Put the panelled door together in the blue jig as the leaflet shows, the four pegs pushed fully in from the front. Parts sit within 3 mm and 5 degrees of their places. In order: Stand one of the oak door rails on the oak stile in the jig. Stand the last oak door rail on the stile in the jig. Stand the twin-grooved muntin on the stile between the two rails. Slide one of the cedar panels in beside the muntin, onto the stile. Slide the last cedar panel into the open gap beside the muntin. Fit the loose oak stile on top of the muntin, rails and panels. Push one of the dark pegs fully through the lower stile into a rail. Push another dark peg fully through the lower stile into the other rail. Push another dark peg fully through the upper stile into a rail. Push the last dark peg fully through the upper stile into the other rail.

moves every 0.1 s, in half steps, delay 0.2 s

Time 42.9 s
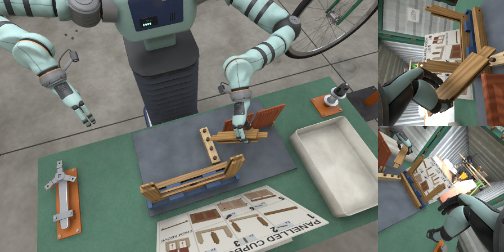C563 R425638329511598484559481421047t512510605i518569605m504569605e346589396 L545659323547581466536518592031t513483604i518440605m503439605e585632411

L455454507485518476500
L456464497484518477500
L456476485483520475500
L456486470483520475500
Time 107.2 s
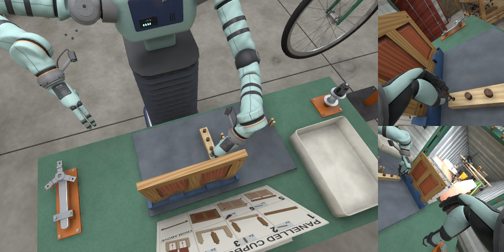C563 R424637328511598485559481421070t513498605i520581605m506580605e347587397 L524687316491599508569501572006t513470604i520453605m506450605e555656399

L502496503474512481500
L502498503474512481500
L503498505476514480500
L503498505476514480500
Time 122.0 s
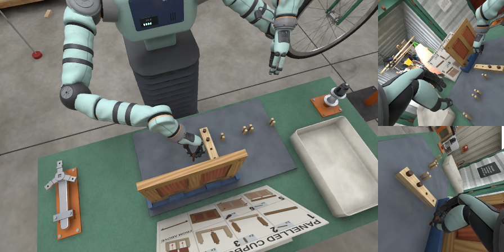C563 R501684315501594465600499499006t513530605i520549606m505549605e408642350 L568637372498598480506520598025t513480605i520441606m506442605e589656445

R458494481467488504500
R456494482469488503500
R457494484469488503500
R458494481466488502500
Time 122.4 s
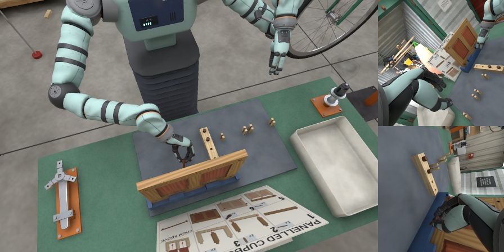C563 R494683311503584445600502508006t513530605i520549606m505549605e398642352 L567637372498598480506520598025t513480605i520441606m506442605e589656445

R457496479466488502500
R457496479467488504500
R457494479467486504500
R457496479466486502500
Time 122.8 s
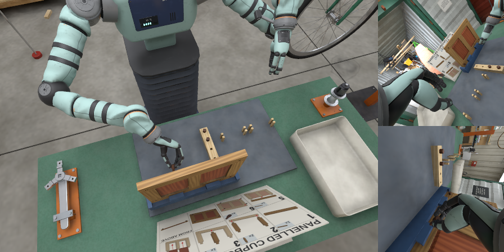C563 R483682305508565425598508517006t513530605i520549606m505549605e388644356 L567637372498598480506520598025t513480605i520441606m506442605e589656445

R458498481468488501500
R461504482469488503500
R464514482467488504500
R469524484466488502500
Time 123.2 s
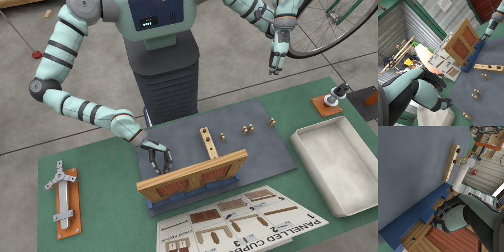C563 R474681300516545412596515525006t513530605i520549606m505549605e380645360 L567637372498598480506520598025t513480605i520441606m506442605e589656445

R475530485469488503500
R482524485478492502500
R489516486484494500500
R497508488
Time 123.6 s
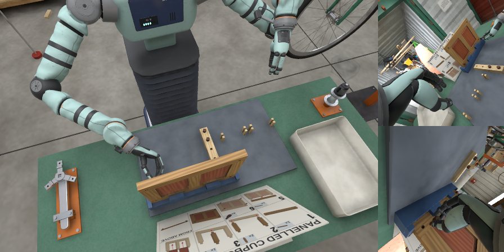C563 R468685296523525406593523528006t513530605i520549606m505549605e376651366 L567637372498598480506520598025t513480605i520441606m506442605e589656445

R501502490496500500500
hold
hold
hold
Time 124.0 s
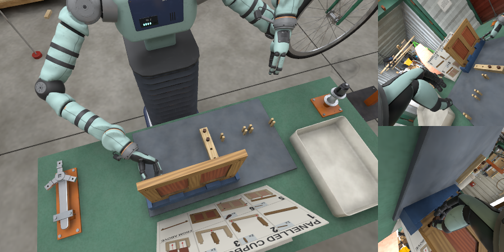C563 R467688292526515405592527530006t513530605i520549606m505549605e377654367 L567637372498598480506520598025t513480605i520441606m506442605e589656445

hold
hold
hold
R501496502
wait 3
R501498497502500499500
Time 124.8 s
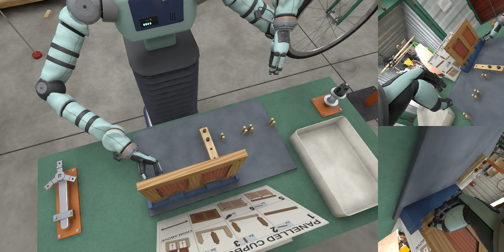C563 R467688292526515405592527529006t513530605i520549606m505549605e377654367 L567637372498598480506520598025t513480605i520441606m506442605e589656445

R503498493
R502498492
R502496492
R501496495
hold
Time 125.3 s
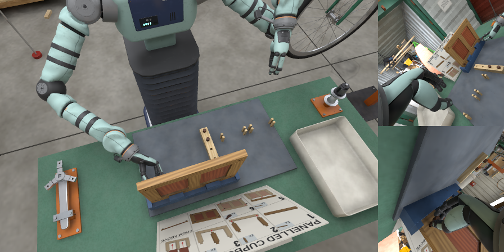C563 R468688291526516405592526529006t513530605i520549606m505549605e378654366 L567637372498598480506520598025t513480605i520441606m506442605e589656445

hold
R500496496
R501496490
R502496487
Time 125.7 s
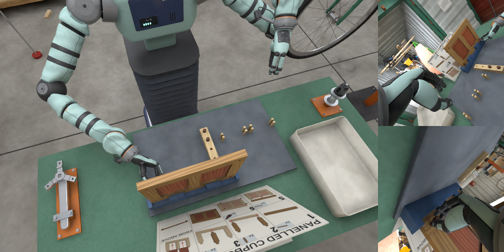C563 R468688289526516405592526529006t513530605i520549606m505549605e379653365 L567637372498598480506520598025t513480605i520441606m506442605e589656445

R501496486499498498500
R502496487
R501496490
R501496495
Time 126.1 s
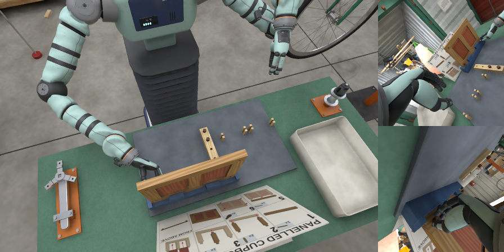C563 R468688287526516405592526530006t513530605i520549605m505549605e381652364 L567637372498598480506520598025t513480605i520441606m506442605e589656445

hold
hold
hold
Rt500504499i499497499m500498499
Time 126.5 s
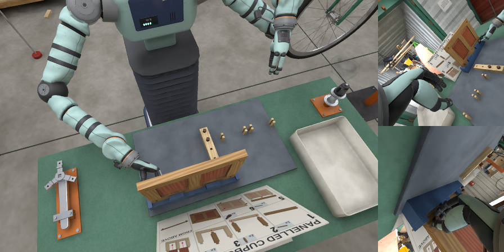C563 R469688285527515405592525530006t513530605i520549605m505549605e382651363 L567637372498598480506520598025t513480605i520441606m506442605e589656445

Rt500501500i500500501m500500501
Rt500499500i500501500m500501500
Rt500499500i500502500m500502500
R498498501t500498499i500502499m500503499
Rt500497500i500503500m500503500
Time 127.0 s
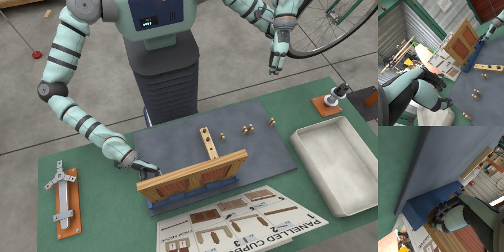C563 R469688285527515405592525530008t512529605i520550606m505550606e382651363 L567637372498598480506520598025t513480605i520441606m506442605e589656445

Rt500491500i500508500m500509500
Rt500493500m500506500
Rm500504500
hold
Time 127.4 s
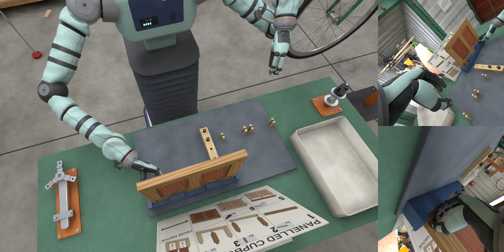C563 R469688285527515405592525530013t512527605i520552606m505553605e382651363 L567637372498598480506520598025t513480605i520441606m506442605e589656445

hold
hold
R497496507 L495502499t500499500i500501500m500501500
R495494515 L486512492502504499500
R490490530 L471526483503512498500
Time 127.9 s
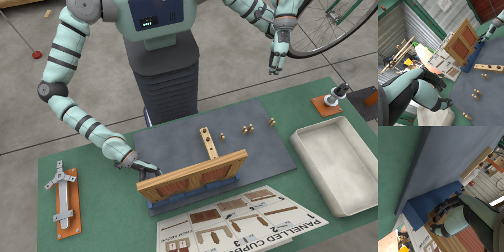C563 R469688285527515405592525530025t512521604i520559606m505558605e382651363 L567637372498598480506520598025t513480605i520441606m506442605e589656445

R484486543503502498500 L456540470505518497500e466534464
R480482545509506495500 L445550463506520499500e455542457
R477474540514510492500 L439556458506522499500e451544458
R474468534518514487500 L439558458505524497500e447542460
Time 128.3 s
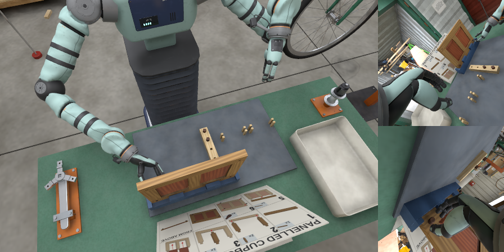C563 R467687289527516405592525530025t512521604i520559606m505558605e377652366 L563642369498598482512518598024t513479605i520442606m506443605e585660441

R474464530523518484500 L439558458505524497500e443538464
R473462526526520484500 L439558458505524497500e441534465
R473462526526520484500 L437558459505524497500e442530467
R473462526525520483500 L439558458505522497500e444526469
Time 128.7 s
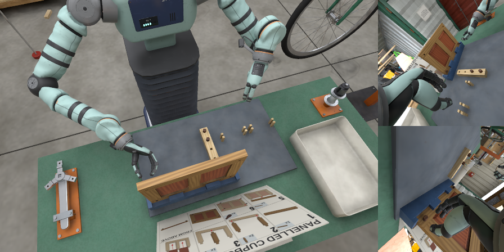C563 R461681298518528406597512522025t512521604i520559606m505558605e370652371 L548657358497599489531512594024t513479605i520442606m506443605e574669432

R474460523525520483500 L439558458505522497500e445520471
R474460523526522484500 L439560458505524497500e447514471
R472462524526522484500 L439560458506524499500e452510471
R472460524526520484500 L443558460506522499500e453506470
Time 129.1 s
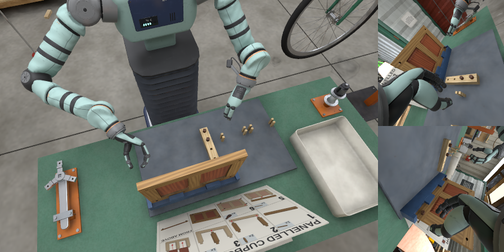C563 R455673303508545411600497508025t512521604i520559606m505558605e364650375 L535671348498600494548506588024t513479605i520442606m506443605e562675425

R474462523526520484500 L447554462503522498500
R474462523526520484500 L454544467503518498500
R472462524525520483500 L468530478502512499500
R472460524525520483500 L484516489500506500500
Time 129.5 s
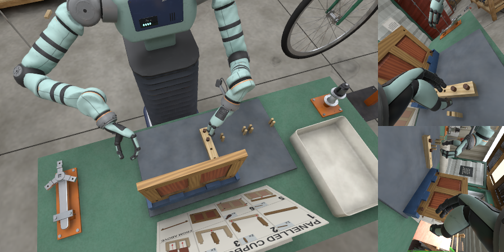C563 R448666309501561421598485490025t512521604i520559606m505558605e360646377 L521685339499600499563501578023t513479605i520442606m506443605e552676418

R473460526526520484500 L496504498500502500500
R475460525526520484500 L501498502
R474462523526522484500
R471462522526522484500
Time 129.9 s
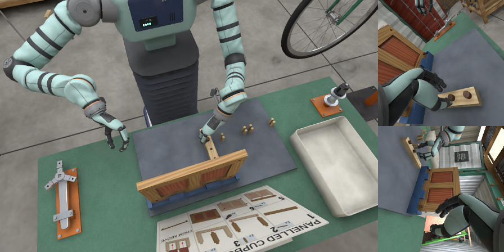C563 R442658314499576435593476471025t512521604i520559606m505558605e355640379 L517690335500600501567499574023t513479605i520442606m506443605e548675415

R471462522526520484500
R471464522526520484500
R472462524526520484500
R472462524526520484500
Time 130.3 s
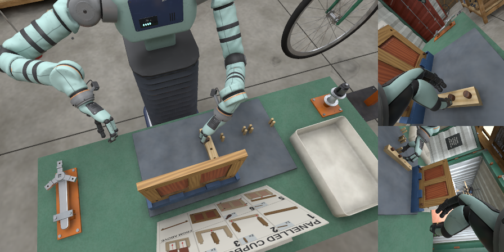C563 R436651319500587451583473451025t512521604i520559606m505558605e350630381 L517690335500600501567499574023t513479605i520442606m506443605e548675415

R471464522526520484500
R471464522526520484500
R471464522526518484500e485450530 Le497500499
R476470519520516487500
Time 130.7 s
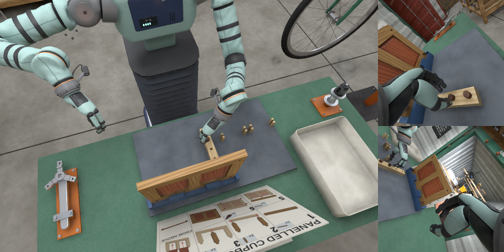C563 R429644324505595469571475434025t512521604i520559606m505558605e345617386 L517690335500600501567499574023t513479605i520442606m506443605e548675415

R485480514514512492500
R494488509509506495500
R499492505
hold
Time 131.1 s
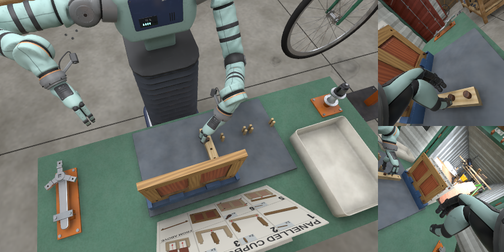C563 R424638329512598483560479423025t512521604i520559606m505558605e343609392 L517690335500600501567499574023t513479605i520442606m506443605e548675415

hold
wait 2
L502496503
L504496502
hold
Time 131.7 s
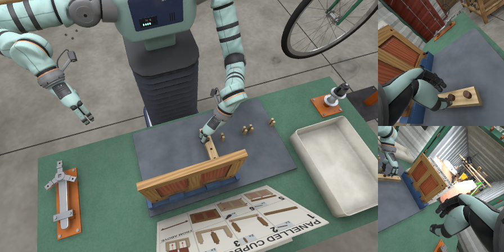C563 R424637329512598484559480422025t512521604i520559606m505558605e343609393 L517690335500600501567499574023t513479605i520442606m506443605e548675415

L502498503
hold
hold
L501504502
L501514502
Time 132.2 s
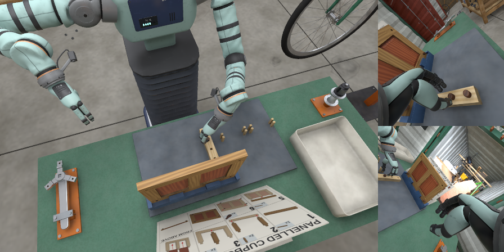C563 R424637329512598484559480422025t512521604i520559606m505558605e343609393 L517690336500600501567499574023t513479605i520442606m506443605e548675415

L502520503498502501500
L502522503
L501516502
L499508503e507500503
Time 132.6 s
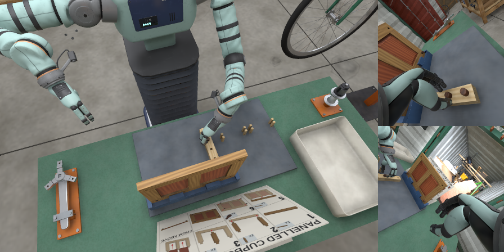C563 R424638329512598484559480422025t512521604i520559606m505558605e343609393 L517693336500600500568500573023t513479605i520442606m506443605e548676417

Le510498501
hold
hold
Lt500496500i500504500m500503500
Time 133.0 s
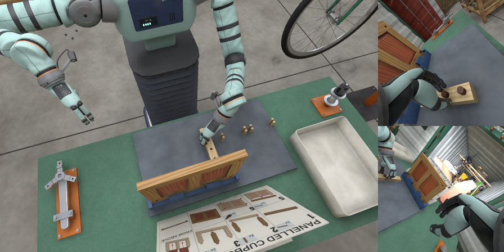C563 R424638329512598484559480422025t512521604i520559606m505558605e343609393 L517696336500600500568500573023t513479605i520442606m506443605e549677418

Lt500494500i500506500m500505500
Li500506500
Lt500495500i500507500m500505500
Lt500495500i500507500m500505500
Lt500495500i500507500m500505500
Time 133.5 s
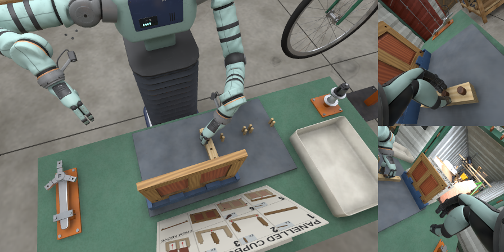C563 R424638329512598484559480422025t512521604i520559606m505558605e343609393 L517696336500600500568500573014t513474605i520447606m506447605e549676418

Lt500499499i500507499m500501500
Lt500495498i500503498m500502499
Lt501490497i499503498m499503498
Lt501492498i499500499
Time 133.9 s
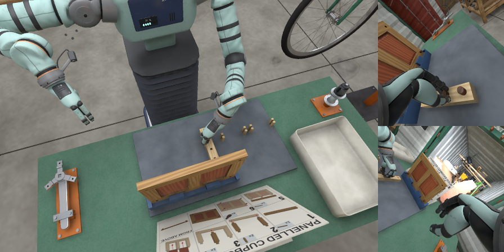C563 R424638329512598484559480422025t512521604i520559606m505558605e343609393 L517695336500600500568500573008t513472605i520453606m506450606e549676418

Li499501499
L501490502i499503499
L501482502
L501472502
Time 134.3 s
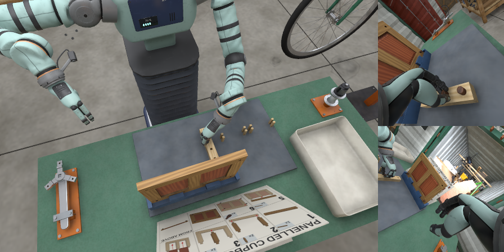C563 R424637329512598484559480422025t512521604i520559606m505558605e343609393 L517696336500600500568500573006t513471605i520453605m505450605e549676418

L501464502
L502468503
L502478503
L501486502
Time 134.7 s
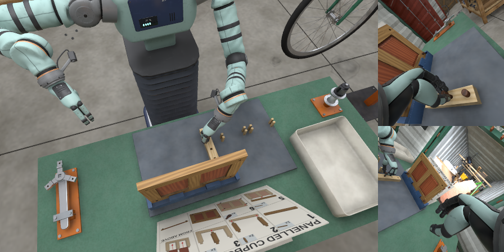C563 R424638329512598484559480422025t512521604i520559606m505558605e343609393 L517691336500600500568500573006t513471605i520454605m505450605e550675416

hold
hold
hold
L503492501493500497500
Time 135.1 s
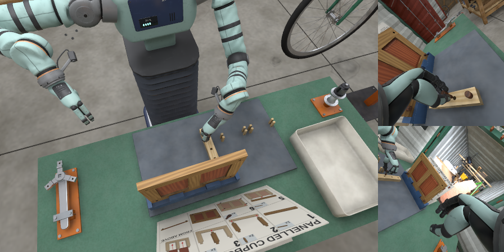C563 R424638329512598484559480422025t512521604i520559606m505558605e343609393 L517688336500600500568500573006t513471605i520454605m505450605e551674415

L503486498488502496500
L507478496481502493500
L507470493474502488500
L508468490470504485500
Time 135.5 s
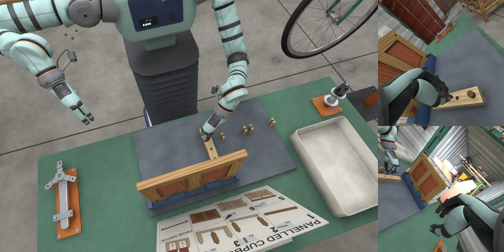C563 R424638329512598484559480422025t512521604i520559606m505558605e343609393 L518686335502600494569503573006t513471605i520454605m505450605e551674415

L508466490470506485500e497508511
L510466489467504485500t499494498
L510466489467504485500
L510468489468504487500
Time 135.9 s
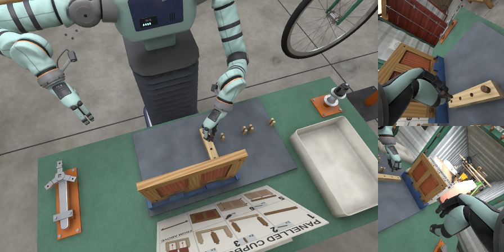C563 R424637329512598484559480422025t512521604i520559606m505558605e343609393 L519679331512595472572511569006t513471605i520454605m505450605e551675417

L510468489468504487500
L508466490467504485500
L508466490467504485500
L510468489467506485500
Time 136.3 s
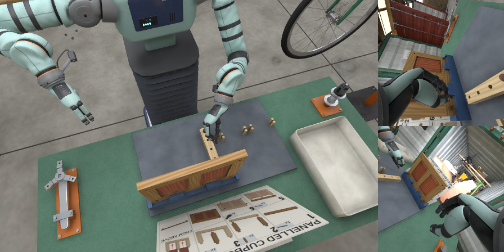C563 R424638329512598484559480422025t512521604i520559606m505558605e343609393 L522672328521583449575519563006t512471604i520454605m505450605e552677420

L509470488467506485500e504506514
L509468488467504485500e501506513
L510468489468504487500t501493498m501505498e506504513
L512470488468504487500
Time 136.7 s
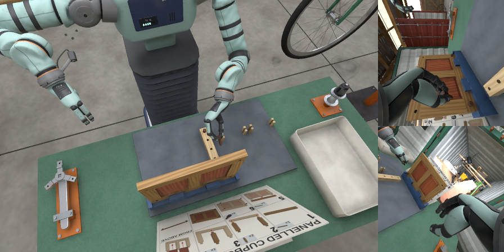C563 R424638329512598484559480422025t512521604i520559606m505558605e343609393 L523664324527565429580525554006t512471604i520454605m505450605e554678423

L512468488467504485500t501492498m500505498
L509468488467504485500
L509470488467506485500
L511470487466506486500
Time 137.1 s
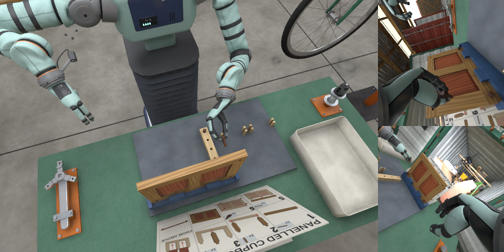C563 R424638329512598484559480422025t512521604i520559606m505558605e343609393 L526657320531543415585527545006t512470604i520454605m506450605e556678426

L512468488466504486500
L511470487468504487500
L509472485471504487500
L511478484478504490500
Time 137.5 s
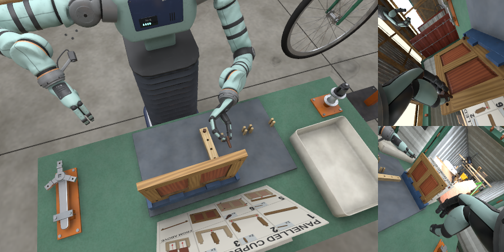C563 R424637329512598484559480422025t512521604i520559606m505558605e343609393 L528650316531517407589528535006t512470604i520454605m505450605e559677427

L511484484484502493500
L506490487491502496500
L504494491
hold
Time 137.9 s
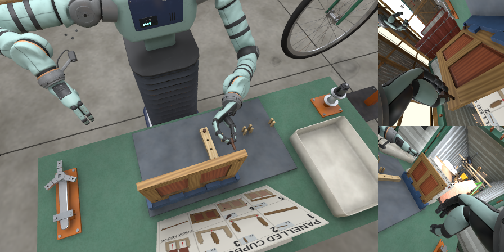C563 R424638329512598484559480422025t512521604i520559606m505558605e343609393 L530646312530500405592526529006t512470604i520454605m505450605e563674425

hold
hold
L502498499
L504498495
L504496495
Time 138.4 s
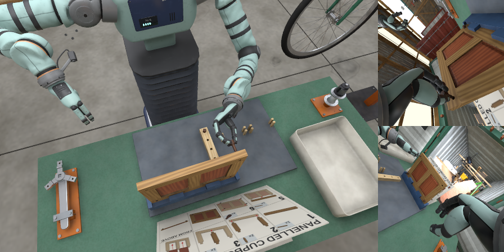C563 R424637329512598484559480422025t512521604i520559606m505558605e343609393 L530645311530500404592526528006t512470604i520454605m505450605e564673424

L503496493
L503496493
L502496496
hold
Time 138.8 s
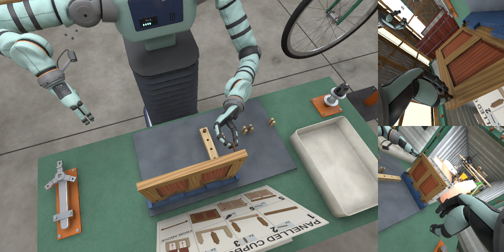C563 R424637329512598484559480422025t512521604i520559606m505558605e343609393 L531645309530500404592526528006t512470604i520454605m505450605e564672422

hold
hold
L505498497
L506498491
L504498488
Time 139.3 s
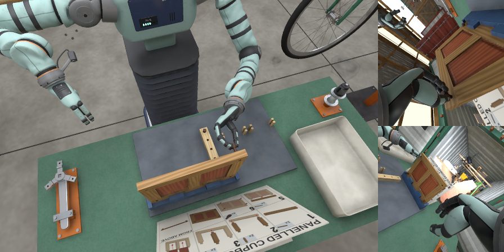C563 R424637329512598484559480422025t512521604i520559606m505558605e343609393 L531645308530500404592526528006t512470604i520454605m505450605e564671422

L506498487500498500500
L507498489t502492497m500506497
L505498492
L502498496
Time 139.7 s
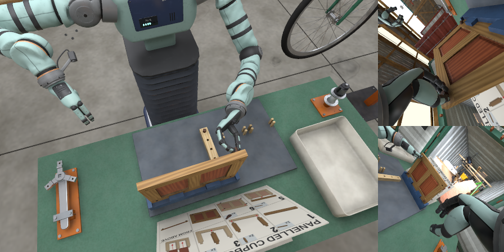C563 R424638329512598484559480422025t512521604i520559606m505558605e343609393 L532646305530500405592526529006t512470604i520454605m505450605e564670420

hold
hold
hold
L505496497502500499500
L506496491
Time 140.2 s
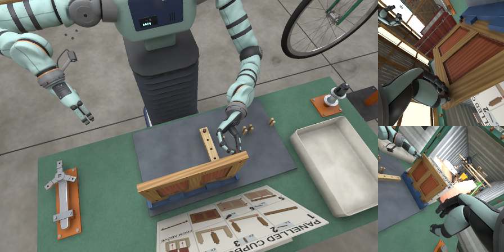C563 R424637329512598484559480422025t512521604i520559606m505558605e343609393 L532646304530500405592526529006t513471604i520454605m505450605e564669419

L506496491503502501500
L505496492
L504496495
hold
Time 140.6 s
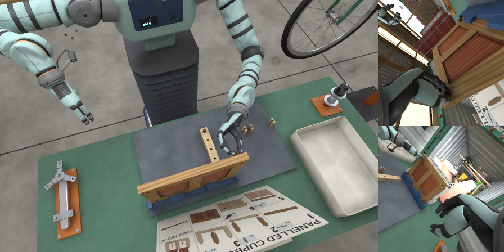C563 R424638329512598484559480422025t512521604i520559606m505558605e343609393 L533645302530501405592526529005t513470604i520454605m505450605e566667417

hold
Lt500494498m500504498
Lt500498500i500501500m500501500
Lt500501500i500499500m500499500
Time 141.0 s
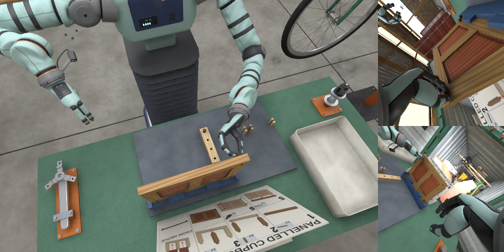C563 R424637329512598484559480422025t512521604i520559606m505558605e343609393 L533645301529502404592526529005t513470604i520454605m505450605e566666416

Lt500501500i500498500m500499500
Lt500502500i500497500m500498500
L501498502t500503500i500497500m500498500
Lt500506500i500492500m500494500
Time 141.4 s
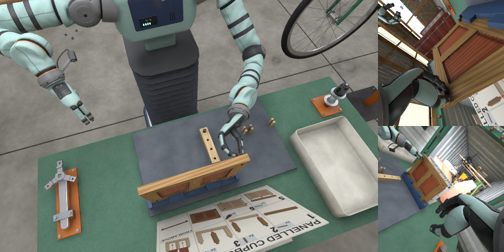C563 R424637329512598484559480422025t512521604i520559606m505558605e343609393 L533645301530502404592526529008t513472604i520453605m505449605e566666416

Lt500510500i500488500m500492500
Lt500510500i500487500m500495500
Lt500509500i500490499
R503498505t501501500i500498500m500501500 Lt500502500i500493499
